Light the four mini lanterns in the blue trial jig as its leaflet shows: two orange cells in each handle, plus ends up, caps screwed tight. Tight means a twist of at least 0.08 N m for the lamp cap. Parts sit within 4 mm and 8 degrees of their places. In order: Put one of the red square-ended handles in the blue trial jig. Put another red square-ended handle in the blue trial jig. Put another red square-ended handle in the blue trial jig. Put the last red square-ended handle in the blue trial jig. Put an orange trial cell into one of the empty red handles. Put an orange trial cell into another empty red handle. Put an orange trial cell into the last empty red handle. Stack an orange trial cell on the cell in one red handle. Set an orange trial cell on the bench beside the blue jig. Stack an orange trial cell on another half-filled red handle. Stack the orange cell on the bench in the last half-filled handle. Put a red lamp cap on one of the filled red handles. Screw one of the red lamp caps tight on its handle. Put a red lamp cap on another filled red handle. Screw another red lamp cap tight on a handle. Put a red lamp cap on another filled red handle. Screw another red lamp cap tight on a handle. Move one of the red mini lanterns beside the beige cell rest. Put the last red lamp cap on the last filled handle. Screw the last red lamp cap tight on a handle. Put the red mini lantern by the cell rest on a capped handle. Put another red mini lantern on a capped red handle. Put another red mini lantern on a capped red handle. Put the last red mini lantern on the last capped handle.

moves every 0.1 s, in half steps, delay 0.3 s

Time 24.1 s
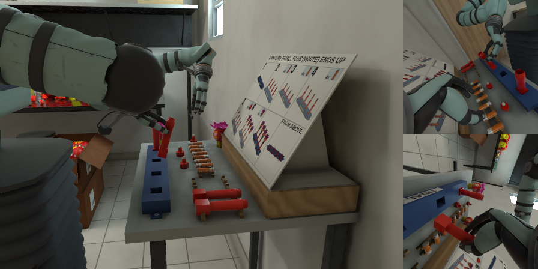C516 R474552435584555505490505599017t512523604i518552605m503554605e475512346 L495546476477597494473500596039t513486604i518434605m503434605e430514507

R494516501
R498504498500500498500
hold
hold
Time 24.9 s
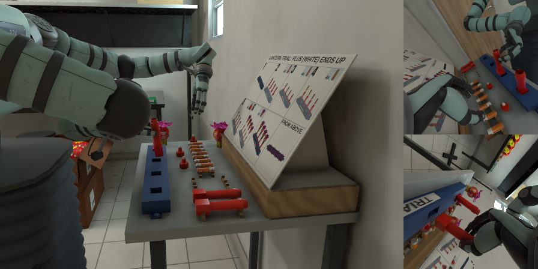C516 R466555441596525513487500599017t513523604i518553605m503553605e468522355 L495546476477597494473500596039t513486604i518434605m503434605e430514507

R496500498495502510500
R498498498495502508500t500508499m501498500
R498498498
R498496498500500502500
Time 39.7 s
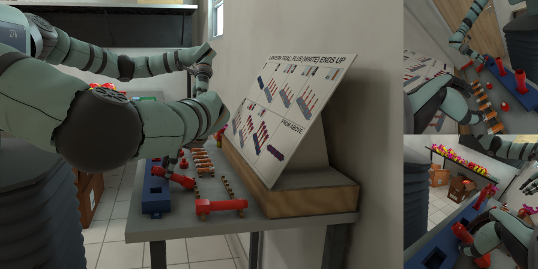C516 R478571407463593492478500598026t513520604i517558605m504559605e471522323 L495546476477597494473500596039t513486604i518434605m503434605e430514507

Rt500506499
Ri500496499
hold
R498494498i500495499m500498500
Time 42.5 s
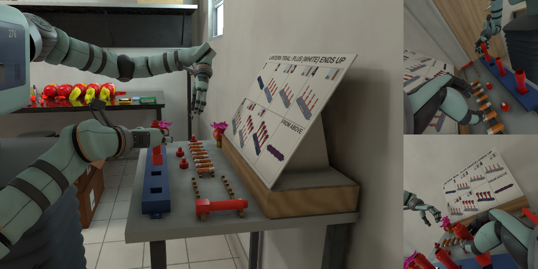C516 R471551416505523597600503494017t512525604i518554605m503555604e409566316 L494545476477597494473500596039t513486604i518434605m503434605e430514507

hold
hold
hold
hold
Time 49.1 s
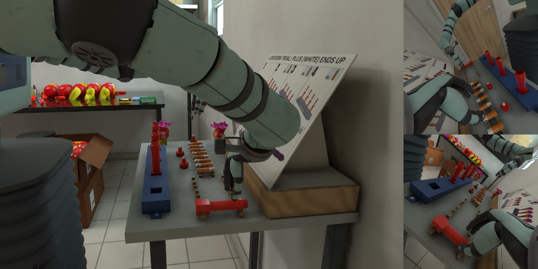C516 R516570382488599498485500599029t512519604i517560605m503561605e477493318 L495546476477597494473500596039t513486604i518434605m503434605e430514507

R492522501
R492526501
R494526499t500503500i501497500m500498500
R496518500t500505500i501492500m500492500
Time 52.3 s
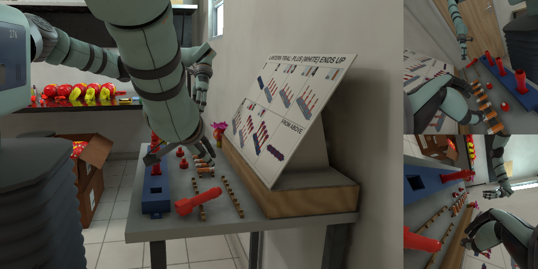C516 R503557394555579526485478596009t512529604i517550605m503550605e474472311 L495546476476597494473500596039t513486604i518434605m503434605e430514507

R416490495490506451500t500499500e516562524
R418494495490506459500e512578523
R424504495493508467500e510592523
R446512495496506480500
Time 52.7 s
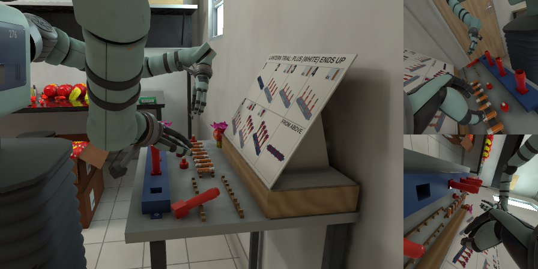C516 R487552395585548523480490597008t513529605i517550605m503550605e477479318 L495545476477597494473500596039t513486604i518434605m503434605e430514507

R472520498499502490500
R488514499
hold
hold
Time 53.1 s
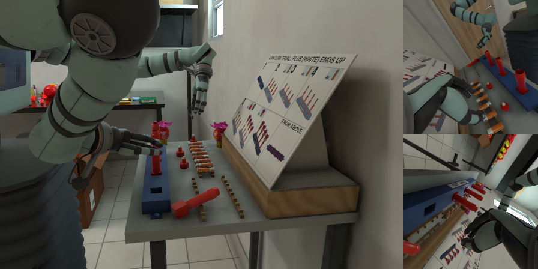C516 R475553394593532517482500598008t513529604i517550605m503550605e478493321 L495546476477597494473500596039t513486604i518434605m503434605e430514507

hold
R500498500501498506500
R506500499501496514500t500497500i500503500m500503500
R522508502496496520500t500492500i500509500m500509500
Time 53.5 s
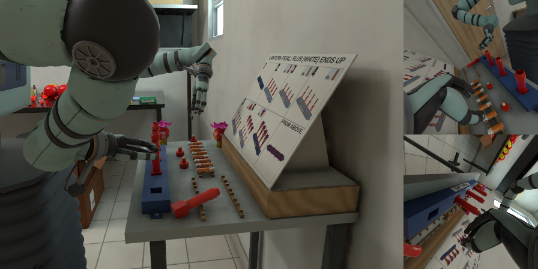C516 R473555394594530517483500598008t512529604i517550605m503550605e478497321 L495546476477597494473500596039t513486604i518434605m503434605e430514507

R536516505494494526500t500490500i500510500m500510500e501436510
R550522504491492533500i500508500e497426506
R558524501488490539500
R557518495486488543500
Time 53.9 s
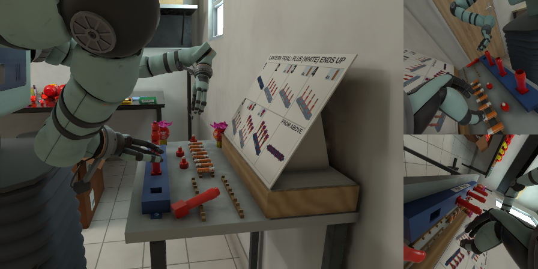C516 R477557395589541519480499598018t512524604i517555605m503555605e478491321 L495545476477597494473500596039t513486604i518434605m503434605e430514507

R549508488486488543500
R540502481484488543500
R534500479482488545500
R530498481482488545500
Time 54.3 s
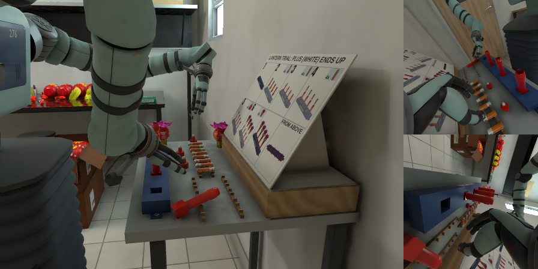C516 R489563395572567520472501596029t512518604i517560605m503560605e477475321 L495546476477597494473500596039t513486604i518434605m503434605e430514507

R526496480484488543500
R524494482484486543500
R519496486482486543500
R515502487484488541500
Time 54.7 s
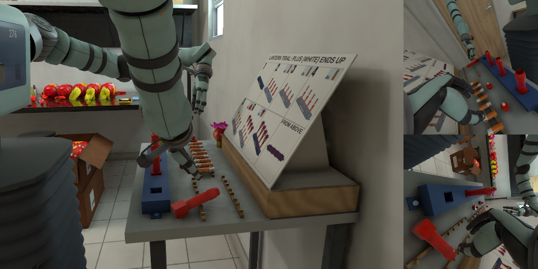C516 R496564391545588516463503593029t512518604i517561605m503560605e475469316 L495546476477597494473500596039t513486604i518434605m503434605e430514507

R511510491487488537500
R507520495490492525500
R502524498495496514500
R498514498
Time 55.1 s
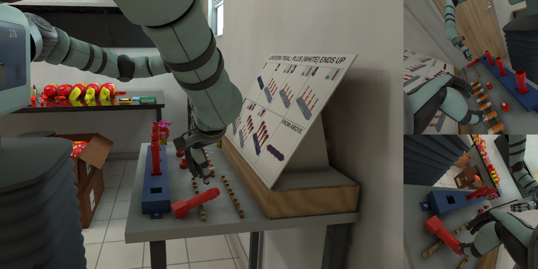C516 R500565387514599507453501588029t512518604i517561605m503560605e476475316 L495546476477597494473500596039t513486604i518434605m503434605e430514507

hold
hold
hold
R498510500
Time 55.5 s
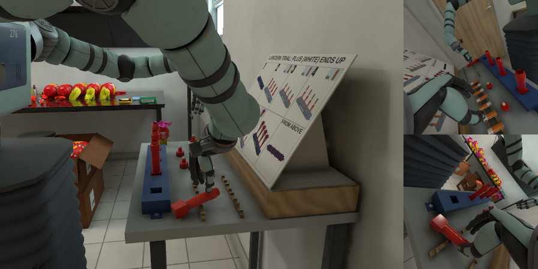C516 R500569387505600504450499587029t512518604i517561605m503560605e478481320 L495546476477597494473500596039t513486604i518434605m503434605e430514507

R500524500
R500528498
R498524498t500503500i500498500m500497500
R498518500498500498500t500505500i500492500m500492500
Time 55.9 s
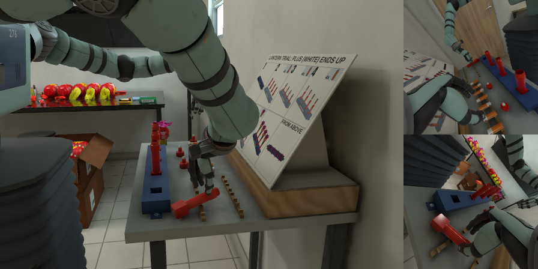C516 R500571387505600504450499587029t512518604i517561605m503560605e478482321 L495546476477597494473500596039t513486604i518434605m503434605e430514507

R498508500t500505500i500490500m500495500
Rt500505500i500495500m500495500
R498498498t500499500i500499500
R498498498t501504499i500498499
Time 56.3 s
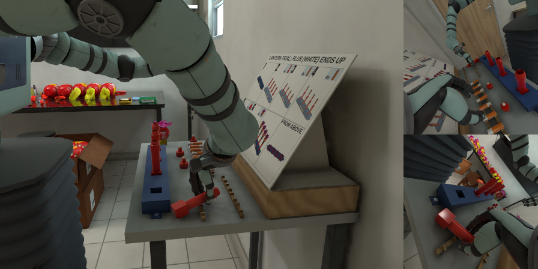C516 R501577387505600503450500587022t512521604i517556605m503556605e478486322 L495546476477597494473500596039t513486604i518434605m503434605e430514507

Rt501508498i500494498m500498499
hold
Rt500508498i500494499m500497499
R498494500
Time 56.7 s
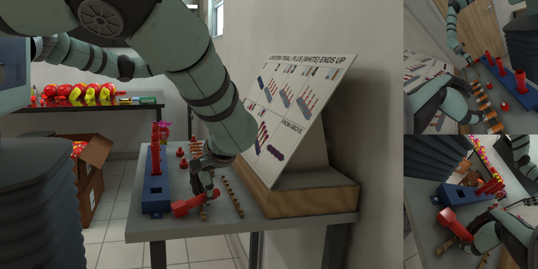C516 R501577387506600503450500587019t513522604i517554605m503553606e478486322 L495546476477597494473500596039t513486604i518434605m503434605e430514507

R498484498
R498472498502502498500i500494498
R504462502503504490500
R511456509506506478500
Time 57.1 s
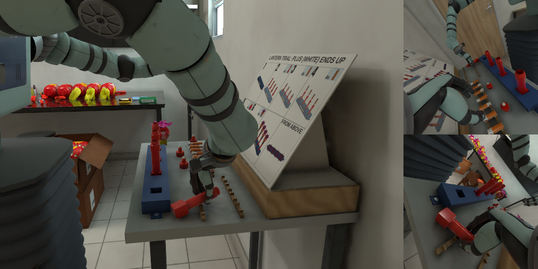C516 R501576387506600503450500587017t513524604i518553606m503553605e478486322 L495546476477597494473500596039t513486604i518434605m503434605e430514507

R523458516509510465500
R528462521514512453500
R520464520515514449500
R504470518515514449500
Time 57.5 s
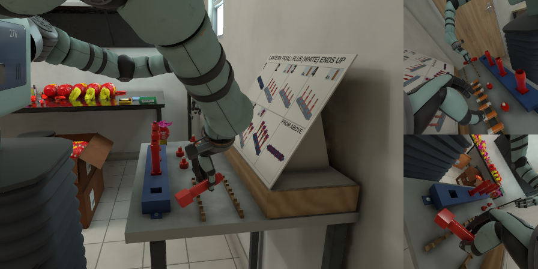C516 R503568389518598506454503589016t512524604i518553605m503553605e477480319 L495546476477597494473500596039t513486604i518434605m503434605e430514507

R488472517516512451500
R476474516514510455500
R467476513514510457500e501482538
R459478510514510457500e505512509
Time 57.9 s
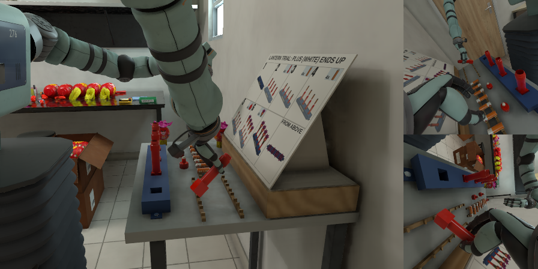C516 R508561394557581513467508594016t512524604i518553605m503552605e475466322 L495546476476597494473500596039t513486604i518434605m503434605e430514507

R449480506514510457500e511544487
R438480500512510457500e514568475
R422480495512508461500
R413480490511508465500
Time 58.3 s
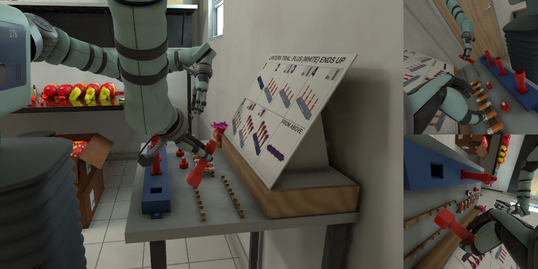C516 R501556397578560515476507597016t512524604i518553605m503552605e475465326 L495545476477597493473500596039t513486604i518434605m503434605e430514507

R409488488508506473500e508590495
R415498488506504480500e504588502
R441510491
R468518495502500496500
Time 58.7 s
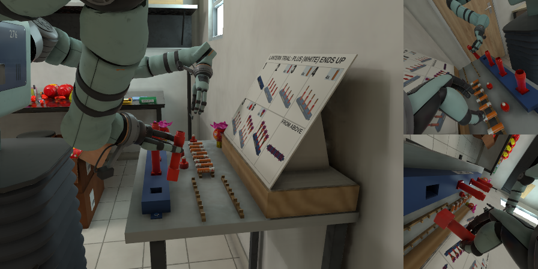C516 R484551395592536514484505599016t512524604i518552605m503552605e478480322 L495546476477597494473500596039t513486604i518434605m503434605e430514507

R486514499
R496504500
Rt502507499
hold
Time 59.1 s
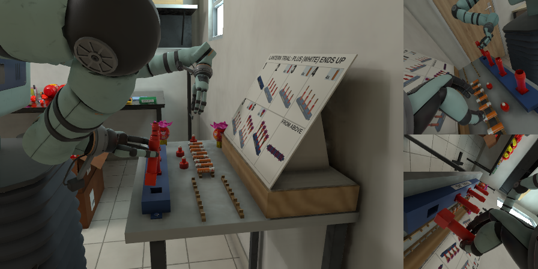C516 R473554394595530513485504599016t512524604i518552605m503552605e478495322 L495546476477597494473500596039t513486604i518434605m503434605e430514507

hold
R498500498502498496500
R498502498505498492500
R498504498507498491500
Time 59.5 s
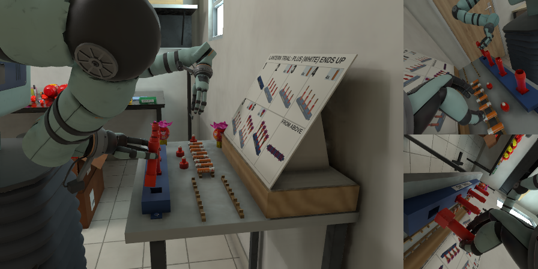C516 R473554394595530513485504599015t513524604i518552605m503552605e478497322 L495546476477597494473500596039t513486604i518434605m503434605e430514507

R498504498507498491500
R500504498505496490500
R500502498505496490500
R498500498
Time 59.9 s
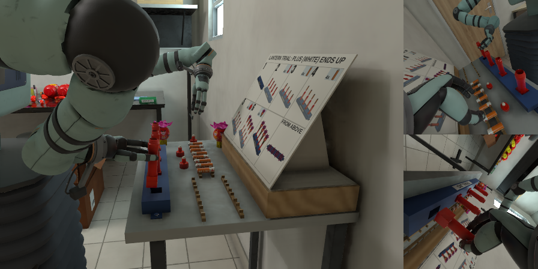C516 R473555394596524516484501599015t513524604i518552605m503552605e477499322 L495546476477597494473500596039t513486604i518434605m503434605e430514507

hold
hold
R500498498498502498500
R500498498498502496500
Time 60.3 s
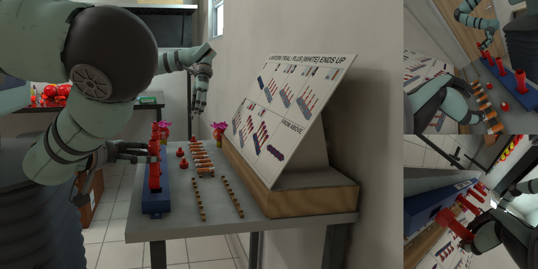C516 R474556394597519518482499598015t513524604i518552605m503552605e477502321 L495546476477597494473500596039t513486604i518434605m503434605e430514507

R498498498498502496500
R498500498
R500504500e501500508
R498506500e501502510
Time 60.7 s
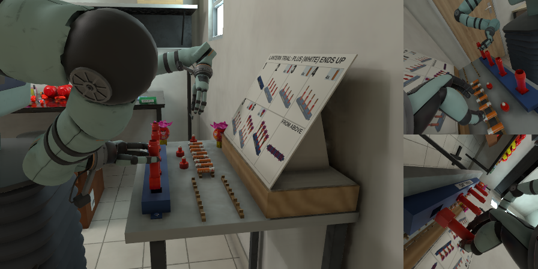C516 R474556394597517517483500598015t513524604i518552605m503552605e477503321 L495546476477597494473500596039t513486604i518434605m503434605e430514507

R498508498t500507498m501498499
R498508498
R498508498
R498506498
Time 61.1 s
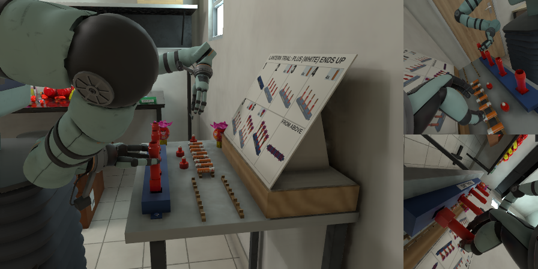C516 R474558394597516516483501599015t513524604i518552605m503552605e477504323 L495546476477597494473500596039t513486604i518434605m503434605e430514507

hold
hold
hold
R498502500498500500500 L499500492500500498500
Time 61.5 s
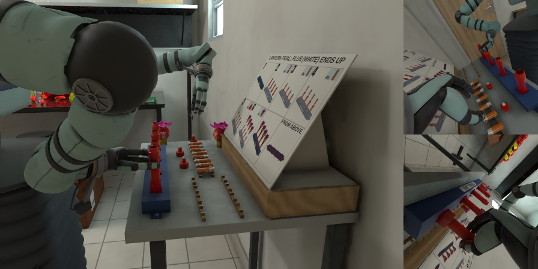C516 R474560394597516516483501599015t513524604i518552605m504552605e477505323 L495546476477597494473500596039t513486604i518434605m503434605e430514507

R500508500 L500504482501500494500t500498500i500503500m500502500
R500510498500500502500 L499512464503500490500t500496500i500505500m500504500
R498510498 L503522440503502490500
R498508498 L510536413501504488500t500496500i500505500m500504500
R498506498t500505499i499497499m500499500 L514548391501506486500t500496500i500504500m500504500
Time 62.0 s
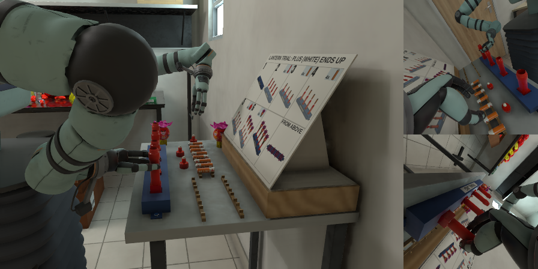C516 R474561394597517516483502599015t513524604i518552605m504552605e477506323 L495546474479597494473500596039t513486604i518435605m503435605e429516506

Rt500502500i500499500 L517550381503508486500i500504500m500504500
R496496498t500499500i500501500m500501500 L517548381503510484500t500497500m500504500
R486492497t500499500m500501500 L514546391503510484500t500501500i500501500m500499500
R476486496t500498500i500502500m500502500e500500502 L508546408503510484500t500491498i500506498m500502499
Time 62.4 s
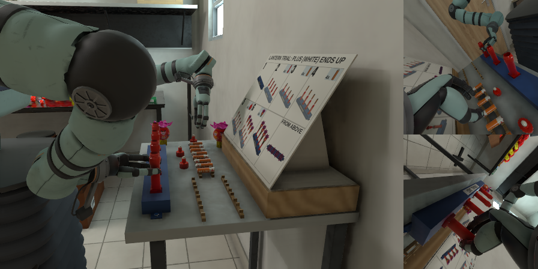C516 R474563394597517516483501599015t513524604i518552605m504552605e476507323 L498555456487599496476501597029t513482604i518441605m503440605e432524500

R484480497500498502500t500498500i500502500m500503500 L503540444501508488500t500499500i500501500m500501500
R500474500503498506500t500496500i500505500m500506500 L500532478t500493499i500504499m500502500
R532466505513498517500t500495500i500505500m500506500 L498518496t501483495i499510497m500506499
R564458508521498532500t500497500 Lt500499500i500501500m500500501
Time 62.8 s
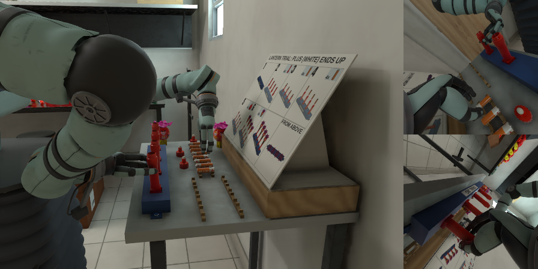C516 R472562393597518516483501599020t513522605i518555605m504554605e476508323 L502566433497600500484500599023t513479604i518444605m503442605e437532487

R582458507524502546500e502384472 Lt499506502i500495502m500499501
R588458506523504554500i500501500e492384473 Lt499511503
R584462503517506558500e484396473
R576470501511506561500e480412476
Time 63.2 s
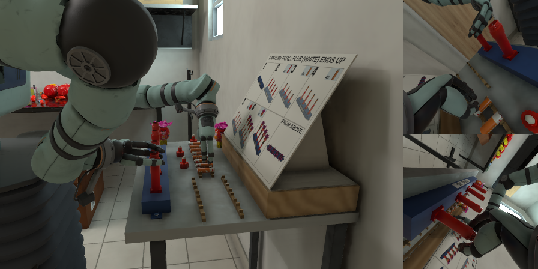C516 R479556394593530520482490598029t513518605i518560605m504560605e477495319 L502571430499600500485500599005t514467601i517452603m503446604e436535484

R569476496503506560500e479428484
R563478494497504558500e484444495
R553484495491500555500
R543486496487496555500
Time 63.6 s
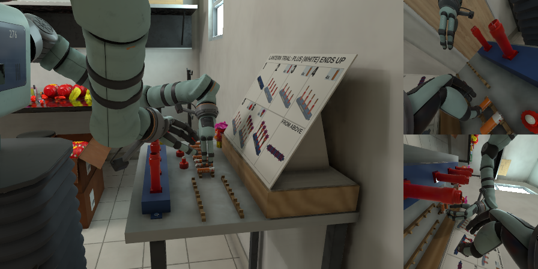C516 R497550395573564522495472596030t513518605i518560605m504561605e475473314 L502571430499600500485500599021t512477604i517444606m503444605e436535484

R528488497485494555500
R519490494483490553500
R507492495481484551500
R496494496483480551500
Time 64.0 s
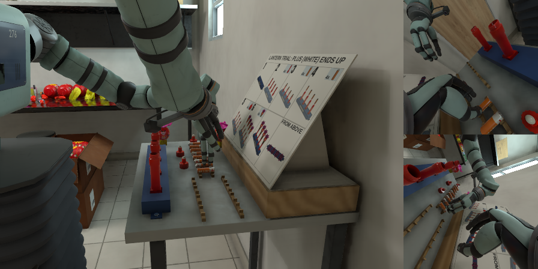C516 R509547394540590517507479597030t513518605i518560605m504561605e472463313 L502571430500600500485500599021t512477604i517444606m503444605e436535484

R490494495486478549500 L498498500
R486494495488480543500
R486496495491484529500
R488498495494490518500
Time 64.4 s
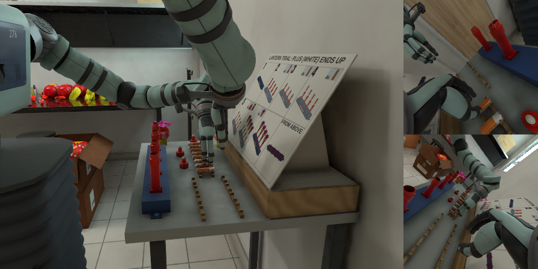C516 R510546393501600506501494600030t513518605i518560605m504561605e474464319 L502571430500600500485500599021t512477604i517444606m503444605e436535484

R492498497497496508500
R494496499
hold
hold
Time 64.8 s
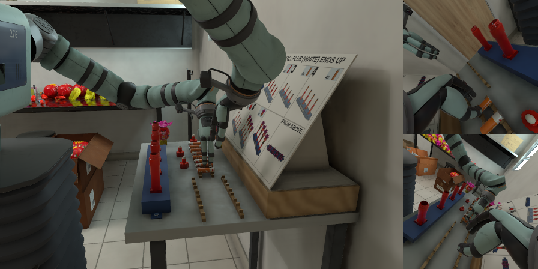C516 R508546391477597498490500599030t513518605i518560605m504561605e476468326 L502571430500600500485500599021t512477604i517444606m503444605e436535484

hold
hold
L498496500
L498496502
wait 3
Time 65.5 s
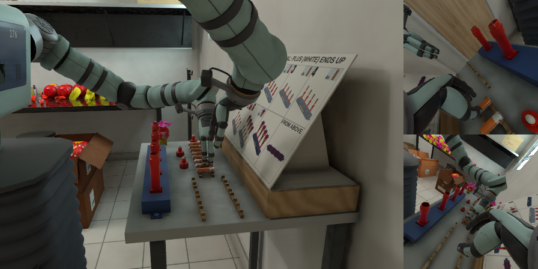C516 R507546391476597497489500599030t513518605i518560605m504561605e476468326 L502571430500600500485500599021t512477604i517444606m503444605e436535484

L498510500
L498524498502500498500
L498528498
L498526500t500497500i500504500m500503500
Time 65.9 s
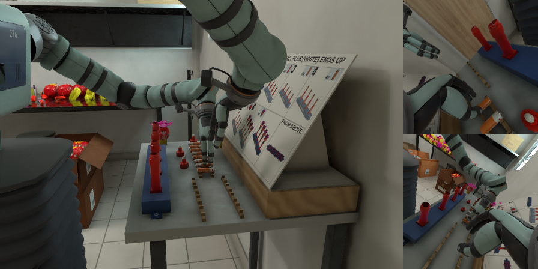C516 R507546391476597497489500599030t513518605i518560605m504561605e476468326 L502572431500600500485500599021t512477604i517444606m503444605e436535484

L498518502t500495500i500506500m500505500
L498510500i500506500m500505500
Lt500496500i500507500m500505500
Lt500496500i500501499m500506500
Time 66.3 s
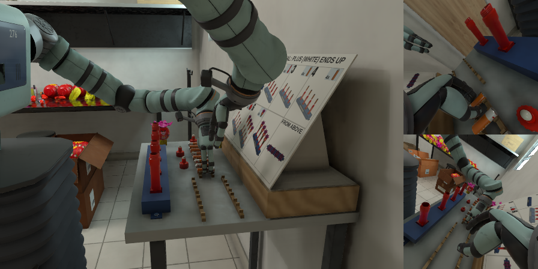C516 R507546391476597497489500599030t513518605i518560605m504561605e476468326 L502578430500600501485499599019t513476604i517446606m503445605e435537483

Lt500501500m500504500
Lt500496499i500506498m500501499
hold
Li500506499
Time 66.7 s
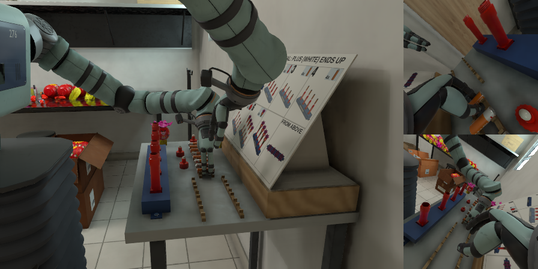C516 R507546391476597497489500599030t513518605i518560605m504561605e476468326 L502579430500600501485499599011t513473605i518449606m503450606e435538482

L498494502
L498484502m500502499
L498470500500500498500e504496500
L491460493499502486500
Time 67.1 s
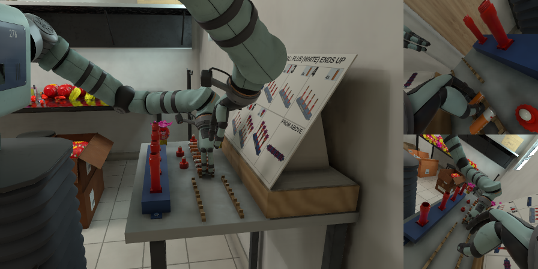C516 R507546391476597497489500599030t513518605i518560605m504561605e476468326 L502579430500600501485499599011t513473605i518450606m503449606e435538482

L480452482498504472500
L466448473498506456500
L457444462495508441500
L454444454494510435500e432554500
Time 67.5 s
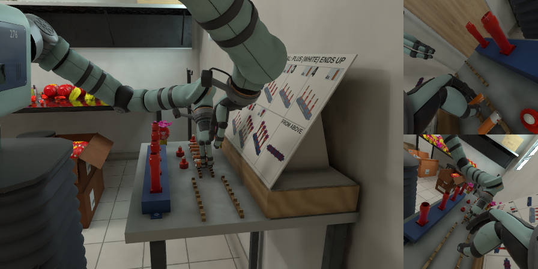C516 R507546392476597497489500599030t513518605i518560605m504561605e476468326 L502573429508600501486501599011t512473605i518451606m503450605e434538484

L452448448494510433500e429558484
L451450443494510433500e428558474
L449452439494512433500e427556463
L449454439494512433500e425550461
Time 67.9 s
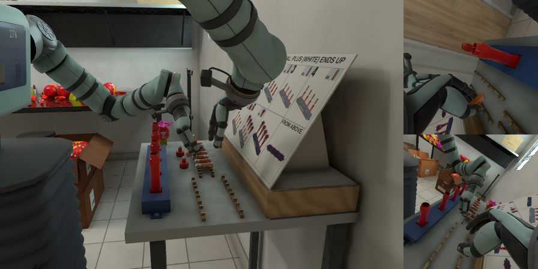C516 R507546392476597497489500599030t513518605i518560605m504561605e476468326 L493559419556583495496509600011t512473605i518451606m503450605e417550486

L449458441494512433500t502496499i500503499m500501500e425540465
L451464445494514433500e430528478
L452470450496516433500
R498498500 L458482456497514440500
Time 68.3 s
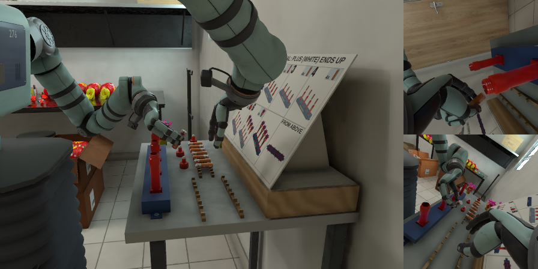C516 R507546391476597497489500599030t513518605i518560605m504561605e476468326 L485549407585551487508511599011t512473605i518451606m503450605e405559480

L465498465499512448500
L476514478499508466500
L485522489499506486500
L493514493
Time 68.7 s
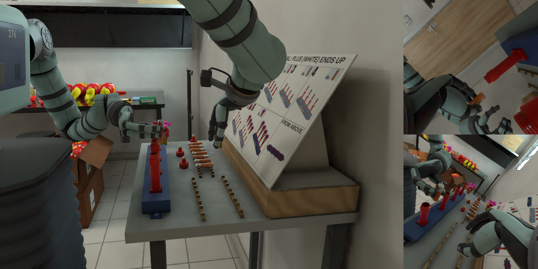C516 R507546391476597497489500599030t513518605i518560605m504561605e476468326 L476543396597507477522506597011t513474605i518451606m503450605e392563478

hold
hold
hold
L498498500506500505500
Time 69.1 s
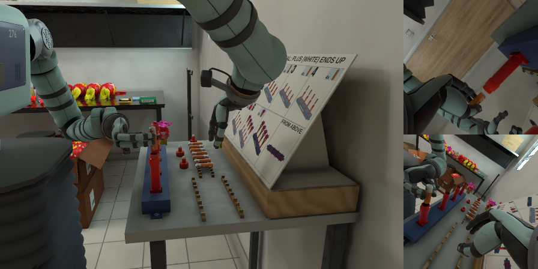C516 R507546391476597497489500599030t513518605i518560605m504561605e476468326 L473546394596496474526504596011t513474605i518451606m503450605e390561481

L498498500509500511500
L498498498509500513500
L498500498505500508500t500495498
L500504500504500504500
L500506500
